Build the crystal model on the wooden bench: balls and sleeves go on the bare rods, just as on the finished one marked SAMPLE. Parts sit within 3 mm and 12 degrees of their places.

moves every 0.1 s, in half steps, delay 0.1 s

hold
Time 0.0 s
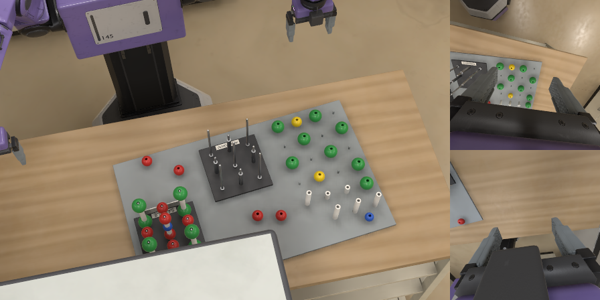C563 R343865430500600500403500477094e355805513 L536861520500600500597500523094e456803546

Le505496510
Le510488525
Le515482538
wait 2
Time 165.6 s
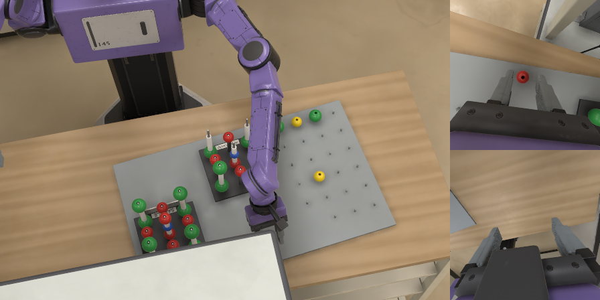C563 R329865430500600500401500487094e349805511 L508918394512591460404500471042e503859500

hold
hold
hold
hold
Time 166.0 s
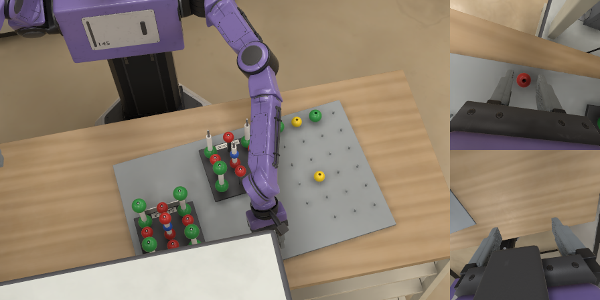C563 R329865430500600500401500487094e349805511 L509922394512591460404500471042e502862499

hold
L500520500
L500538500
L498548499
L498544499
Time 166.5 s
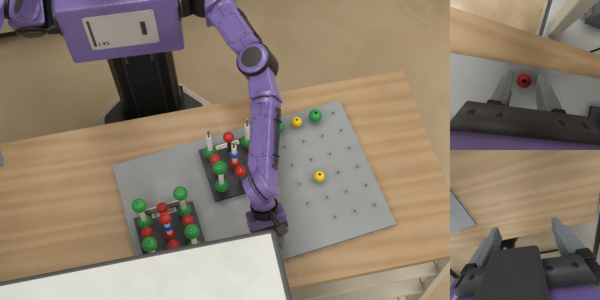C563 R329865430500600500401500487094e349805511 L509925394513591460404500471042e502863499

L498530499
hold
hold
hold
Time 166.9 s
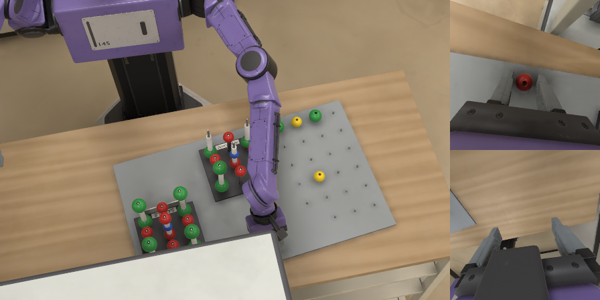C563 R329865430500600500401500487094e349805511 L508930394512591460404500471042e501866498

L500500500500500500479
hold
hold
hold
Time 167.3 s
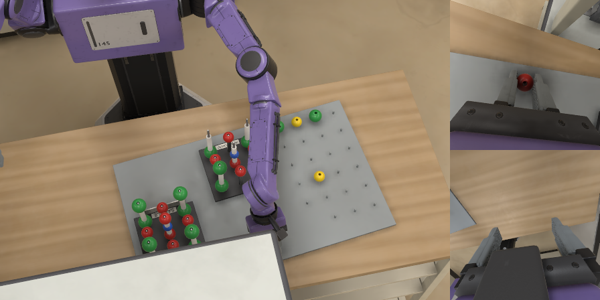C563 R329865430500600500401500487094e349805511 L508930393512591460404500471029e501866498

L502494501
L502472501
L499444504
L494412515
L486392532
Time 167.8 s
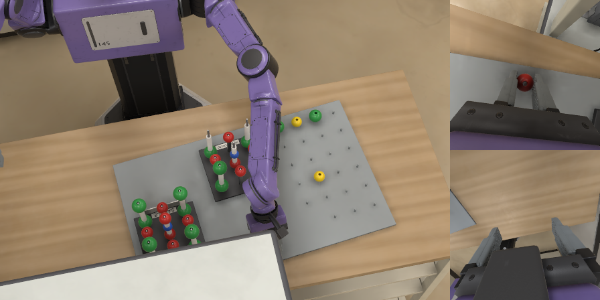C563 R330865430500600500401500487094e349805511 L509926394513591460404500471029e501865499

L479386556
L472392579
L465404596
L461414608
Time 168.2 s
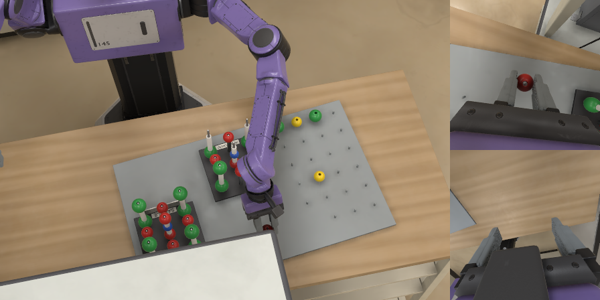C563 R329865430500600500401500487094e349805511 L505909402513590459404500471029e509853506

L458426615502500501500
L454434620
L453442625
L452448626
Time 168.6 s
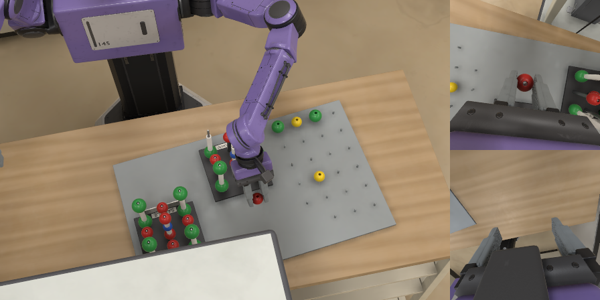C563 R329865430500600500401500487094e349805511 L499897419513590459404500471029e520844519

L453456629
L452462631
L450470629
L452480626
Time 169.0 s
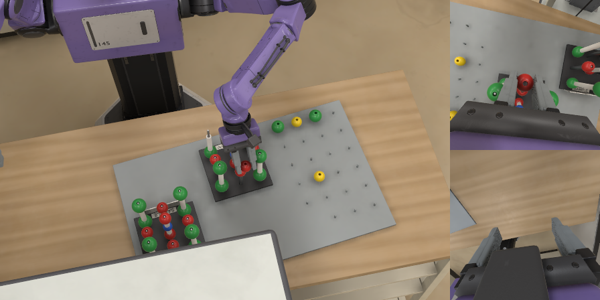C563 R329865430500600500401500487094e349805511 L492890439512590459404500471029e527841532

L460496605
L471510580
L482514549
hold
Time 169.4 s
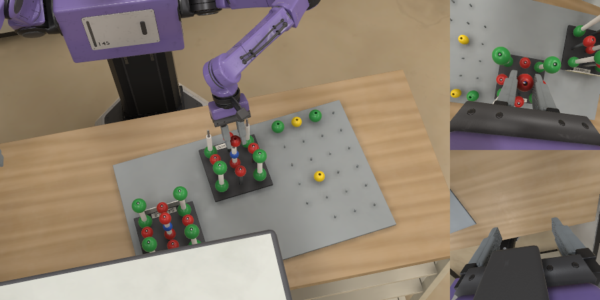C563 R329865430500600500401500487094e349805511 L486888455512590459404500471029e531842542

L496506509
hold
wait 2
L500502500
L501506498
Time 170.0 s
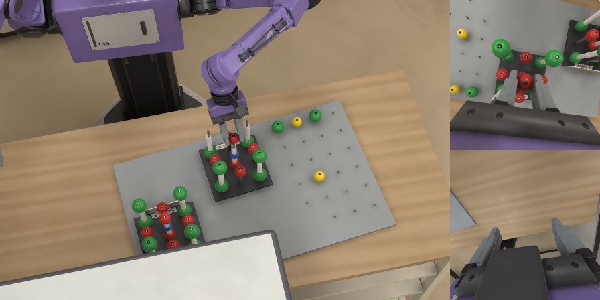C563 R329865430500600500401500487094e349805511 L485890457512591460404500471029e532843543

L501516498
L500524500
L502530501
L499532502
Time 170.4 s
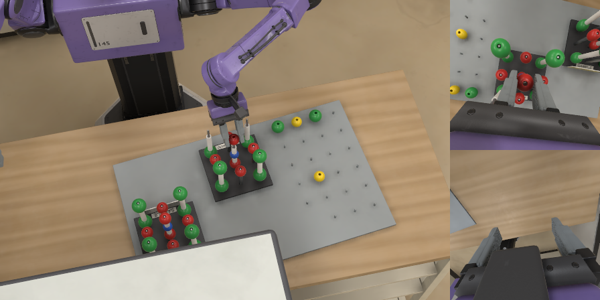C563 R329865430500600500401500487094e349805511 L485891457512591460404500471029e532844543

L499530502
L499526502
hold
hold
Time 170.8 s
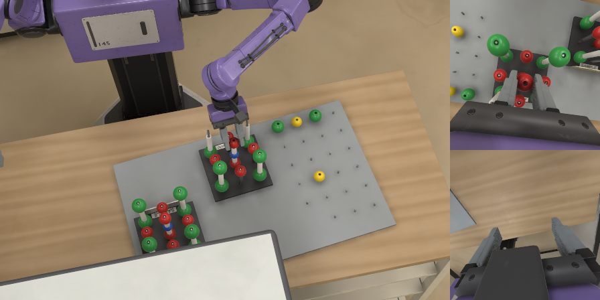C563 R329865430500600500401500487094e349805511 L485896457513590459404500471029e533845543

hold
hold
L500500500500500500510
hold
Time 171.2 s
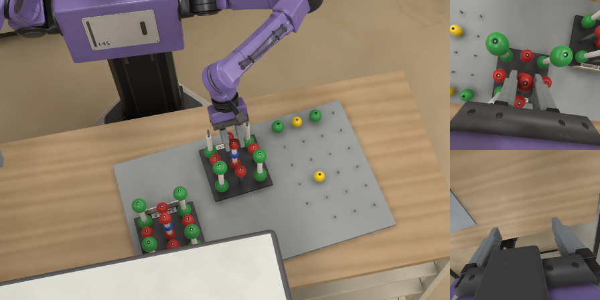C563 R329865430500600500401500487094e349805511 L485897457512591460404500471029e533845543

hold
L500500500
L500496500
L500472500
L505444504500498500500
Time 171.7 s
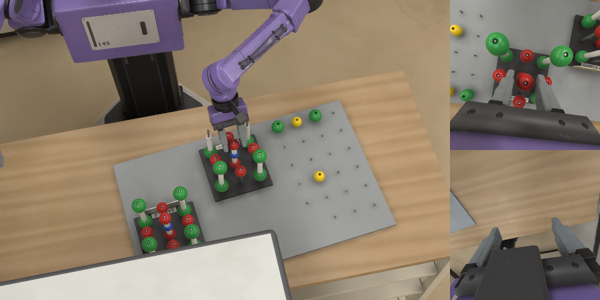C563 R329865430500600500401500487094e349805511 L485897457512591460404500471039e533845543

L524426518500490500500
L550428537500480500500
L582456557500470500500
L606488572500460500509
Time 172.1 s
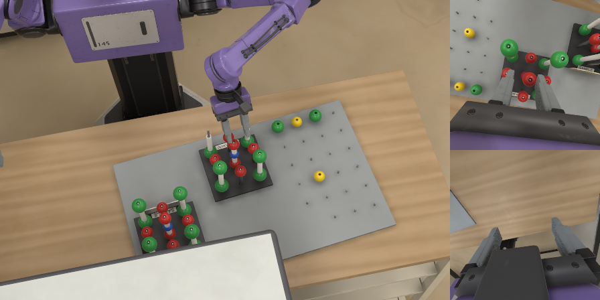C563 R329865430500600500401500487094e349805511 L489887459515590460406500465039e533844546

L620514580500454500500
L625532584502452501500
L623540583503452500500
L620548583503452500500e508630573
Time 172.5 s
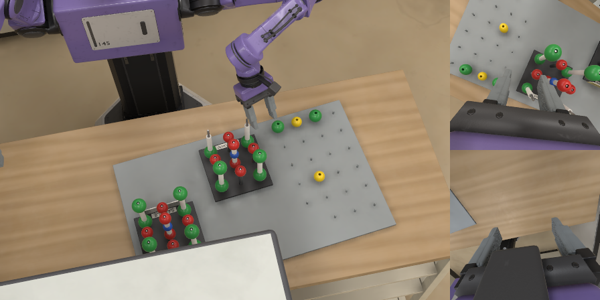C563 R330865430500600500401500487094e349805511 L508888471523590464417499445048e538855559

L619554582501452498500e496624576
L619562582501454498500
L617570581501454498500
L613580580501456498500
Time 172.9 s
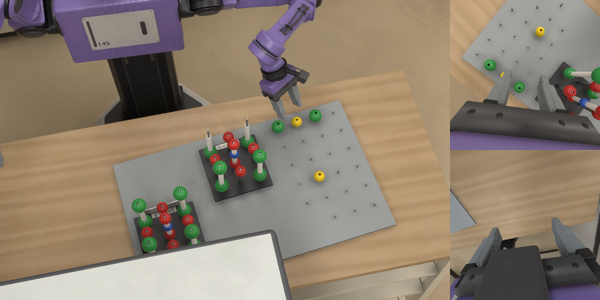C563 R329865430500600500401500487094e349805511 L526896483530591470432498427048e538875570

L601592572502460497500
L588604562504464498500
L563602546504474498500
L540592530501484498500
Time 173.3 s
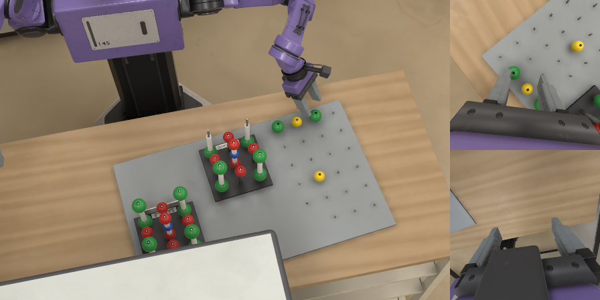C563 R329865430500600500401500487094e349805511 L541910494536591478449499414048e533889582

L518564516501492498500
L507536508
hold
hold
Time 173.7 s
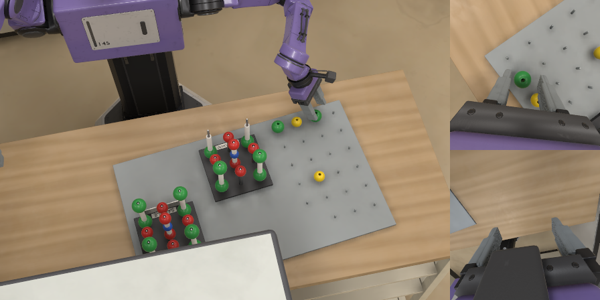C563 R329865430500600500401500487094e349805511 L545920496537591480453500412048e530894587

hold
hold
L502524501
L502546501
L502558501
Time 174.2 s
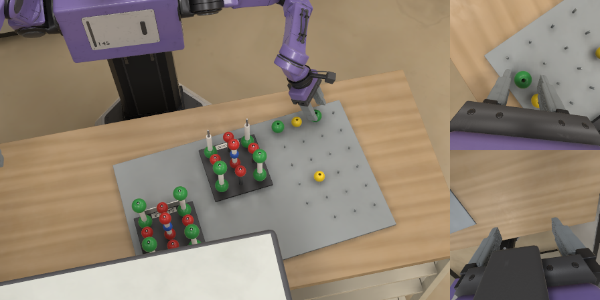C563 R329865430500600500401500487094e349805511 L545922497537591480453500412048e529895588

L502554501
L500536500
L499520502
hold
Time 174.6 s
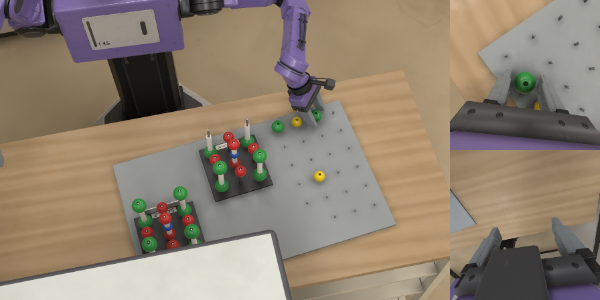C563 R330865430500600500401500487094e349805511 L545929497537591480453500412048e527897589

hold
L500500500
L500500500500500500479
hold
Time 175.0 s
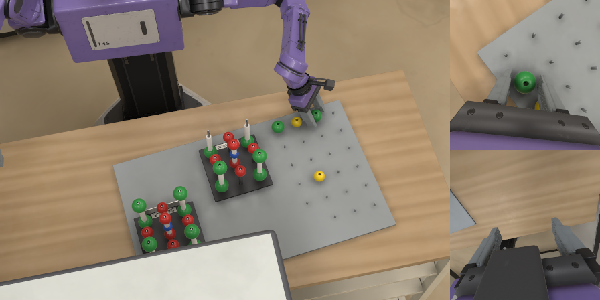C563 R329865430500600500401500487094e349805511 L545930497537591480453500412047e527898590

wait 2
L500494500
L500472500
L497444498
L488410493
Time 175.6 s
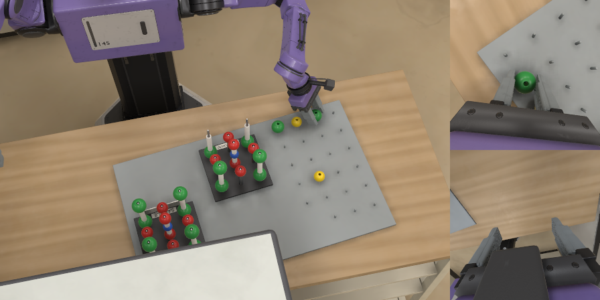C563 R329865430500600500401500487094e349805511 L545929497537591480453500412037e527898589

L472390487
L451380479
L432384470
L416394463
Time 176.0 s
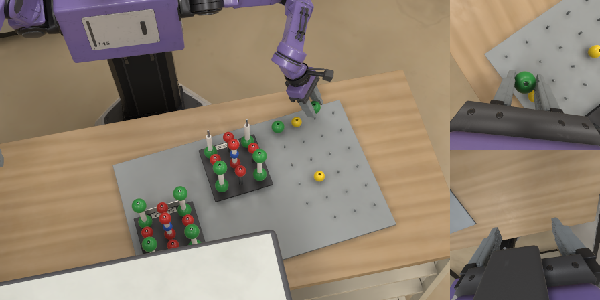C563 R330865430500600500401500487094e349805511 L542914495537591480453500412037e532891585

L403404456
L394414452
L388424450
L382434448
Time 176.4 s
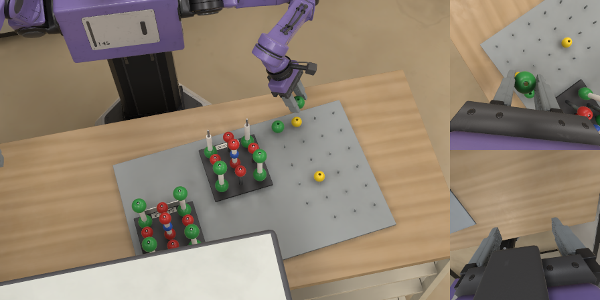C563 R330865430500600500401500487094e349805511 L528899489538591480453500412037e538877573

L377444447
L376454446
L377466447
L395486453
